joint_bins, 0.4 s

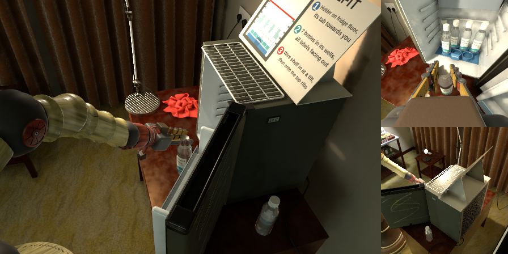R joints -31 -16 90 66 -119 26 139, 656 256 988, 83 5 -56, 5 -100 -1, 31. Torso joints 272. Base. Camera 193 -358 1780, 45 57 -69, 81 -59 5

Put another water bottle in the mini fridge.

125 168 88 121 184 149 98 39 128 128 128 128
